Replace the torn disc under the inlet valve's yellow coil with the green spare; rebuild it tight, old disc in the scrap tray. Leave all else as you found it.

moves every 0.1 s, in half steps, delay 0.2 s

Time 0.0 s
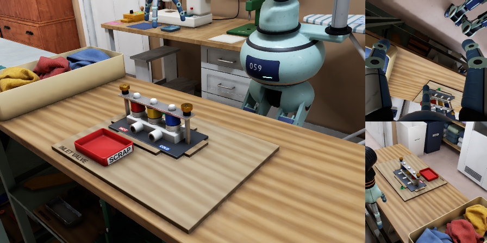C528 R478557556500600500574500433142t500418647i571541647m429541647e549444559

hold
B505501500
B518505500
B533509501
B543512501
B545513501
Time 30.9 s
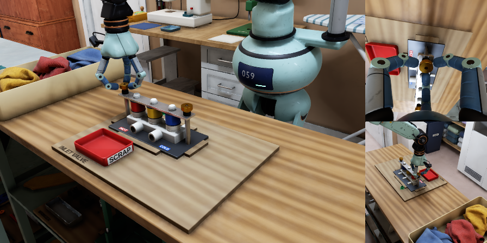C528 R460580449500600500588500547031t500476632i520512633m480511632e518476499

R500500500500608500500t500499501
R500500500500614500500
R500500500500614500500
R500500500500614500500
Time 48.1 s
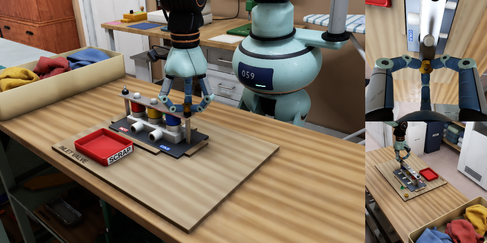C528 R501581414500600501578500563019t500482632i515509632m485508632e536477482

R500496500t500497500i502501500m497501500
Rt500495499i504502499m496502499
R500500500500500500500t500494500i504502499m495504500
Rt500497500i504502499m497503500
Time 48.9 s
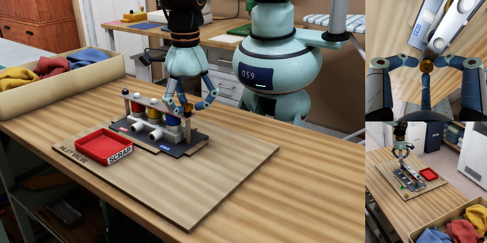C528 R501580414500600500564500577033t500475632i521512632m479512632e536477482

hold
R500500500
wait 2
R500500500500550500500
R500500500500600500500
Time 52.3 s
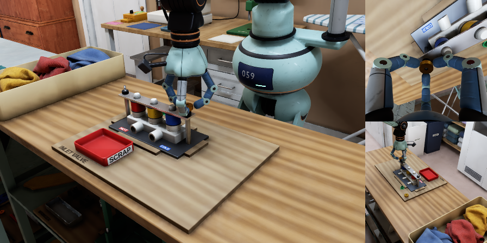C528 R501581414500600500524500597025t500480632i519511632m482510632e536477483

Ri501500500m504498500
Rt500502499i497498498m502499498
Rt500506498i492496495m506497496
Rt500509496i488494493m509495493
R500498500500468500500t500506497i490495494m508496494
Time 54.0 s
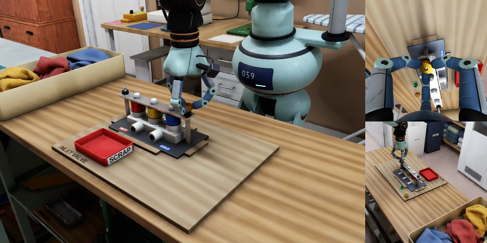C528 R501581414500600500407500464021t500481631i516510632m484508632e536477483

R500498500500380500500
R501498501500380500500
R503498500500380500500
R501498499500382500500
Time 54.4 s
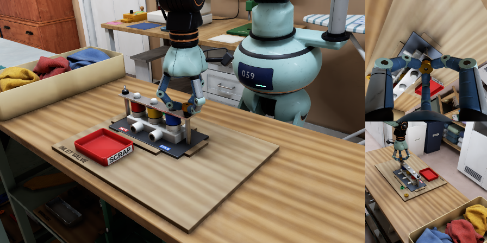C528 R501581414500600500469500405021t500481632i516510632m484508632e536477482

R500498500500380500500
R501498501500380500500
R501498501500380500500
R500498500500380500500
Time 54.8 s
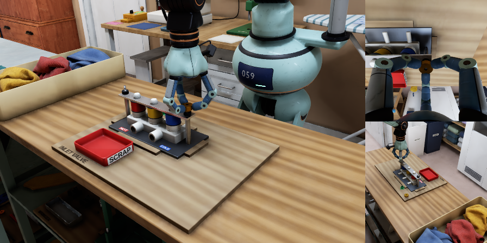C528 R501581414500600500555500416021t500481632i516509632m484508632e536477482

R500498500500380500500
R500498500500380500500
R500498500500380500500
R500498500500382500500
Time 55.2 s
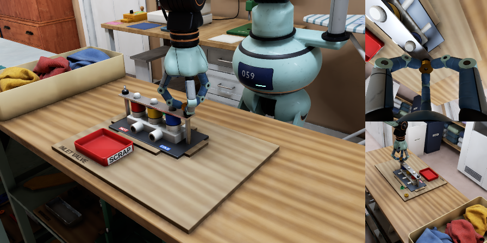C528 R501581414500600500600500491021t500481632i516509632m484508632e536477482

R500498500500380500500i491495494
R500498500500410500500t500503498i496497497m505498497
R500498500499458501500t500499500i500500501m500500501
Rt500497500i502501500m498501500
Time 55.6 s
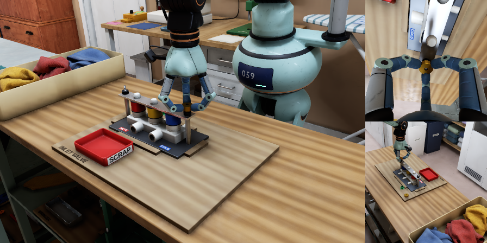C528 R501581414500600500571500570021t500481632i516510632m484508632e536477482

Rt500496500i503502500m496502500
Rt500496500i503502499m497502499
Rt500498500
Ri502501500m498502500
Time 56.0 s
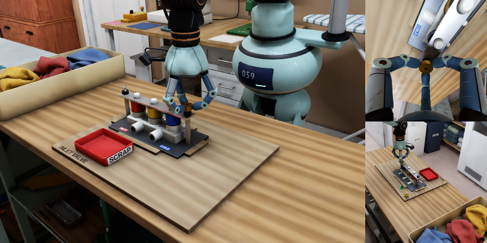C528 R501580414499600500564501577027t500478632i518511633m482510632e537476483

R500500500500532500500
R500500500500580500500
R500500500500610500500t500499501i501500500
R500500500500618500500
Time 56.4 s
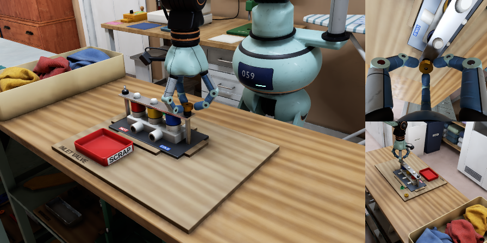C528 R501580414499600500577501564031t500476632i520512632m479511632e537476483

R500500500500620500500
R500500500500620500500
R500500500500618500500
R500500500499622499500
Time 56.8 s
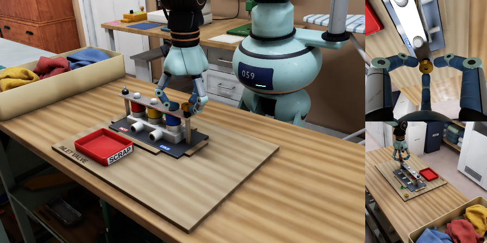C528 R501580414499600500600501493033t500475633i521512633m479512632e537477482

R500500500499620499500
R500500500500620500500
R500500500501620499500
R500500500500620500500
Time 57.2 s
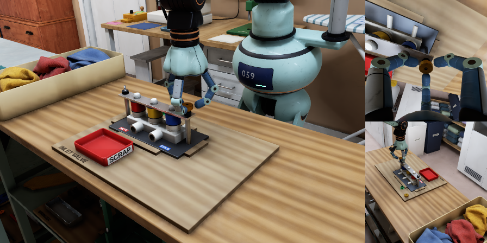C528 R501580414500600500547500412033t500475633i521512633m479512632e536477482

R500500500500618500500
R501500501500620500500
R500500500500620500500
R500500500500622500500
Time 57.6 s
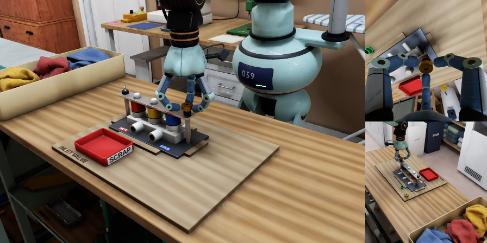C528 R501580414500600500471500404033t500475633i521512633m479512632e536477482

R500500500500620500500
R500500500500620500500
R500500500500620500500
R500500500499620501500
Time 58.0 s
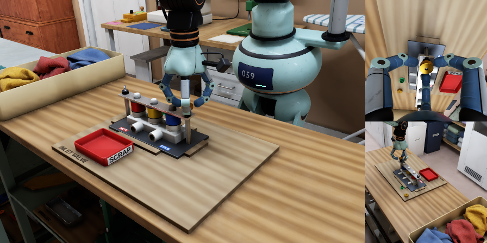C528 R501580414500600500403500474033t500475633i521512633m479512632e536477483

R500500500499620501500
R500500500500618500500
R500500500500620500500
R500500500500620500500t500502500i499499500m501500500
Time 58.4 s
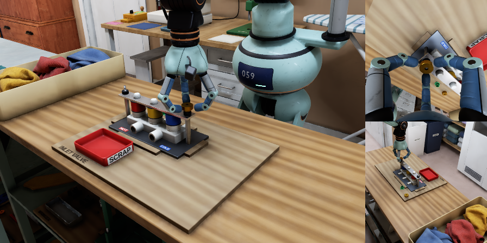C528 R501580414500600499419500559033t500475633i521512633m479512632e536476483

R500500500500590500500t500506500i496498500m504498500
R500500500500540500500
Ri496498500m504498500
Rt500499500i496497500m504498500
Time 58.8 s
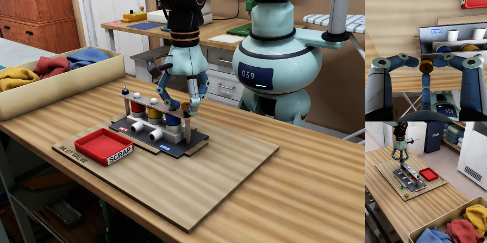C528 R501580414500600500479500598028t500479633i519511633m481511632e536476483

Ri496497500m504498501
Rt500500499i499499499m501500500
Rt500504498i495498497m504498497
R501500499500468500500t500507496i491495494m508496494
R500500500500420500500t500508495i489494492m510494492
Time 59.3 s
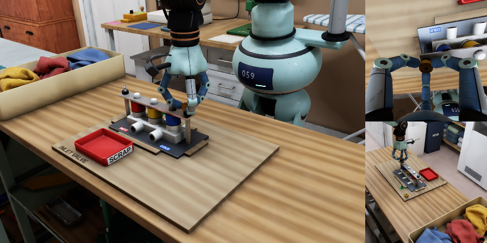C528 R501580415500600500480500598023t500479633i517509633m484509633e536476483

R500500500500390500500t500505497i491494494m508496495
R500498500500380500500t500506497i491494493m510496494
R500498500500380500500i490493493
R501498499500380500500
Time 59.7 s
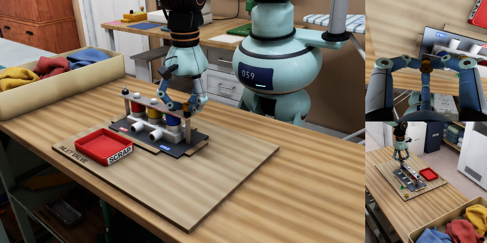C528 R501580415500600500428500569021t500481631i516510632m484508632e536476483

R501498499500380500500
R501498499500380500500
R501498499500380500500
R501498499500382500500
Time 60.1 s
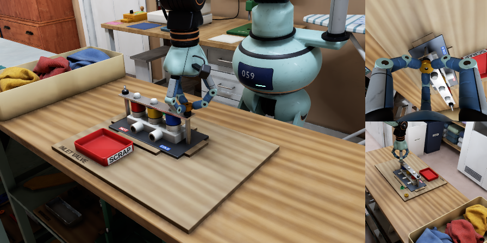C528 R501580415500600500401500486020t500482632i516510632m484508632e536477483

R501498499500380500500
R501498499500380500500i491493493m511497493
R501498499500380500500
R503498500500378500500
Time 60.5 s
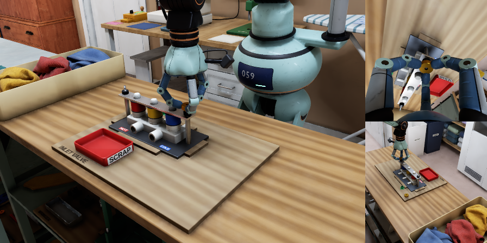C528 R501580415500600500439500420020t500481632i516510632m484508632e536477483

R503498500500382500500
R503498500501380499500
R503498500501380499500
R503498500500380500500
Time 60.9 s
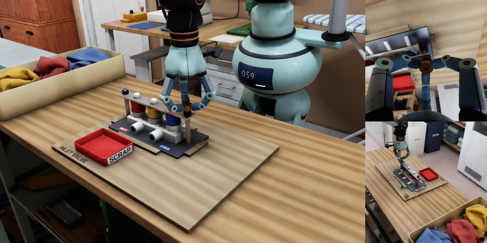C528 R501580414500600500535500406020t500481632i516510632m484508632e536477482

R503498500499378501500
R501498501500378500500
R501498501500382500500m512498493
R501498501500380500500
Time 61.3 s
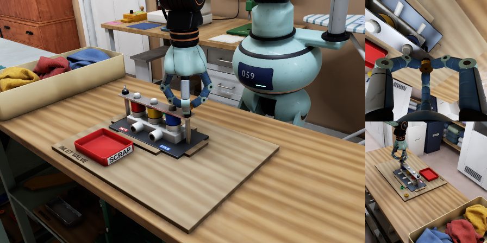C528 R501580414500600500591500459020t500481632i516509632m484508632e536477482

R501498501500380500500
R501498501500382500500i491494494m510497494
R501498501500410500500t500503498i495497497m505499497
R501498501500458500500t500499500i499500500m499500500
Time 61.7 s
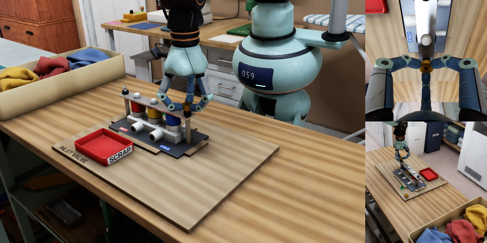C528 R501580414500600500584500555020t500481632i516509632m485509632e536477483

Rt500497500i502501500m498501500
Rt500496500i504502500m496502500
R500500500500500500500t500496500m497503500
hold
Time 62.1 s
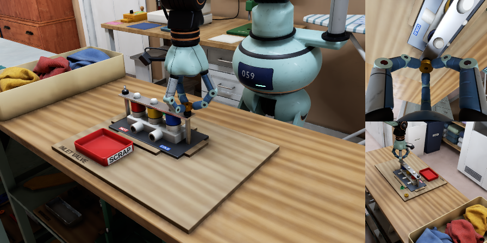C528 R501580414500600500564500577024t500479632i517510633m483509632e537476483

Rt500499500m498502500
R500500500500532500500
R500500500500580500500i501500500
R500500500500610500500
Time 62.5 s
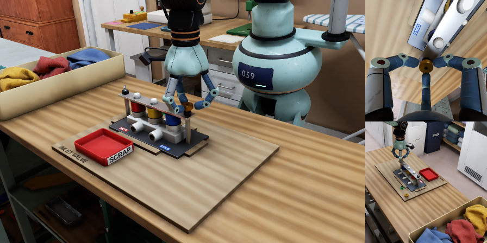C528 R501580414500600500566500575031t500476632i520512633m480512632e537476483

R500500500500620500500
R500500500500620500500
R500500500500620500500
R500500500500620500500
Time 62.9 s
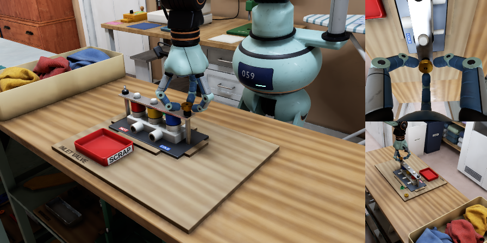C528 R501580414500600500600500504032t500476632i521512633m479512632e537477483

R500500500500620500500
R500500500500620500500
R499500499501620499500
R499500499501620499500
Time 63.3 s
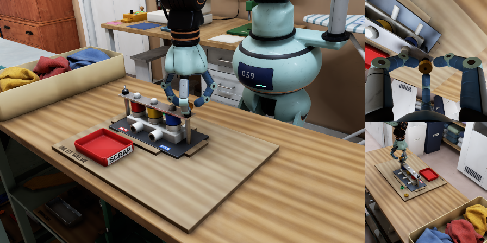C528 R501580414500600500574500432032t500476632i521512633m479512632e537477483

R499500501500620500500
R500500503500620500500
R500500500500620500500
R500500500500620500500
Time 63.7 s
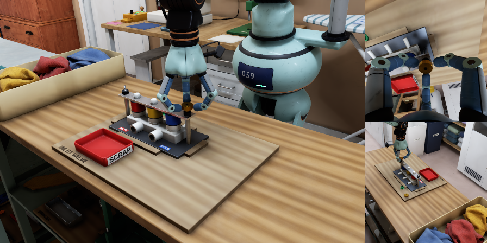C528 R501580415500600500482500402032t500476632i521512633m479512632e536477483

R500500500500620500500
R500500500500620500500
R500500500500620500500
R500500500500618500500
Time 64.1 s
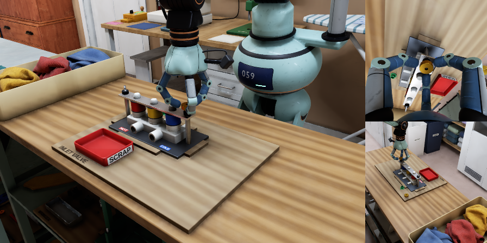C528 R501580415501600500412501453032t500476632i521512633m479512632e536477483

R500500500500620500500
R500500500500620500500
R500500500500618500500
R500500500500620500500
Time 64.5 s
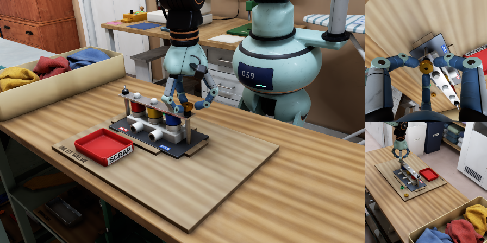C528 R501580414501600500408501540032t500476632i521512633m479512632e536476483

R500500500501618501500t500501501i499500500
R500500500501586501500t500505501i495498500m504498501
R501500499500540500500
Rt500505500i496497500m504498500
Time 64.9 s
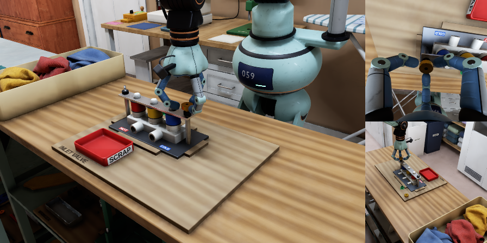C528 R501580415500600500463500593032t500476632i521512633m479512632e536476483

Rt500504500i496497500m505497500
Rt500499500i500500499m502498500
Rt500501498i495497497m504497497
Rt500504496i492495494m508495494
R500500500500468500500
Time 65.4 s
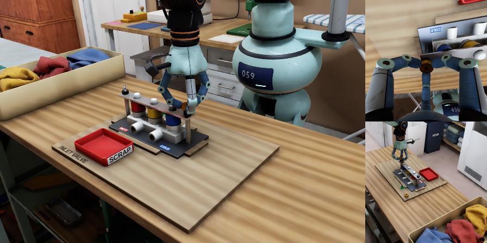C528 R501580414500600500480500598023t500480633i517510633m483510633e536476483

R500498500499420501500m507497495
R500498500499390501500m507497496
R500498500500380500500t500505497i492495495m508497495
R500498500500380500500i491494494m509496494
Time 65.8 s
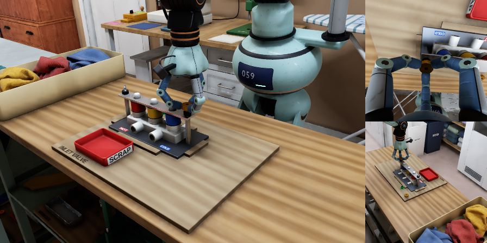C528 R501580415500600499435500576021t500481632i516510632m484509632e537476483

R501498499500380500500t500506496i490493493m510495493
R501498499500382500500
R501498499500380500500
R501498499500380500500t500506497m510496494
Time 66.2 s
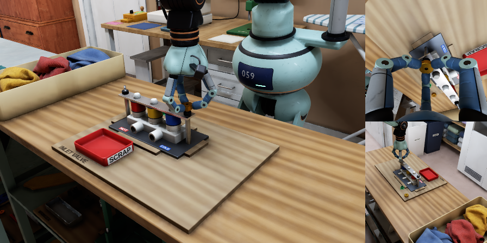C528 R501580415500600499400500497021t500482632i516510632m484509632e536476483

R501498499500382500500
R501498499500380500500
R501498499500378500500
R503498500501380501500
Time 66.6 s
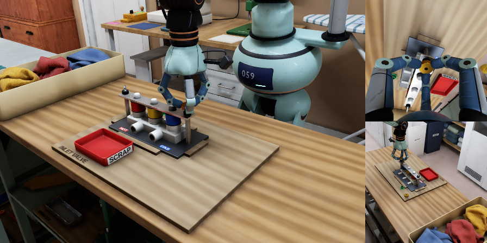C528 R501580415501600500440500420021t500482632i516510632m484508632e536477483

R503498500501382501500
R503498500500382500500
R503498500500380500500
R501498501500380500500
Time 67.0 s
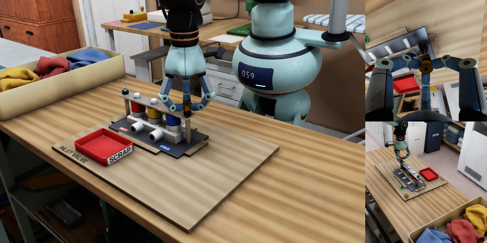C528 R501580414500600500513500401021t500482632i516509632m484508632e536477483

R501498501500380500500
R501498501500378500500
R501498501500380500500
R501498501500382500500
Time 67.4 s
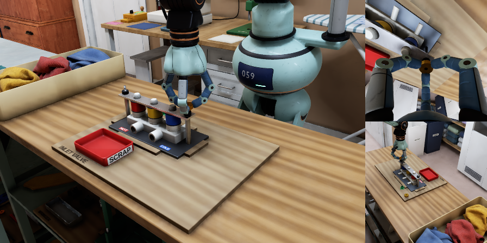C528 R501580414500600500586500449021t500481632i516509632m484508632e536477483

R501498501500380500500
R501498501500380500500
R500498500500382500500i491493494m510497494
R500498500500410500500t500503498i496497497m505498497
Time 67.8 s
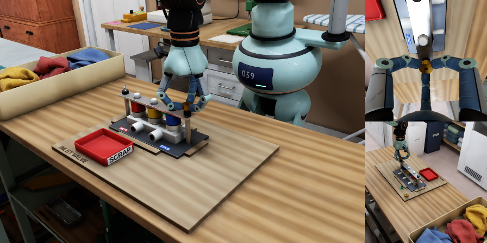C528 R501580414500600500594500535021t500481632i516509632m484508632e536477483

R500498500500456500500t500499500i499500500m500499500
Rt500497500i502501500m498501500
Rt500495500i503502500m496502500
Ri504502500
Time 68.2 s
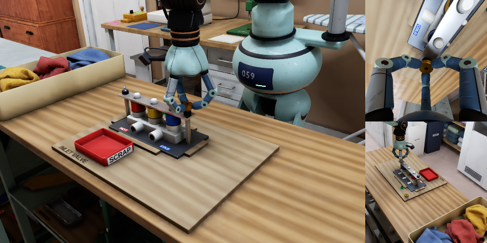C528 R501580414500600500564500577023t500480632i517510633m483509633e537477483

hold
Ri502501500m498502500
R500500500500532500500
R500500500500580500500
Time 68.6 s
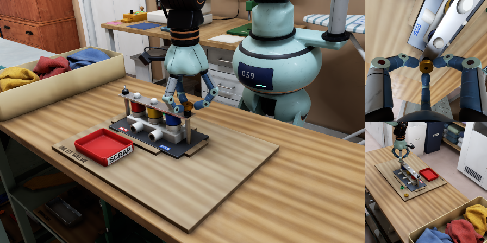C528 R501580414500600500564500577031t500476632i521512633m480511632e537477483

R500500500500610500500
R500500500500618500500
R500500500500618500500t500500501
R500500500500620500500
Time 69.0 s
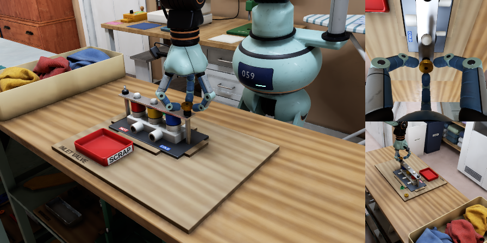C528 R501580414500600500599500516032t500476632i521512633m479512632e536477483

R500500500500620500500
R500500500500622500500
R500500500500620500500
R500500500500618500500
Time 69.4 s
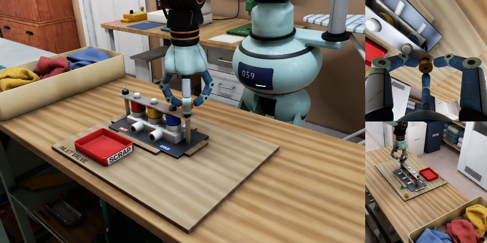C528 R501580414500600500573500432032t500476633i521512633m479512632e536477483

R500500500500618500500
R500500500501620499500
R500500500501620499500
R500500500500620500500
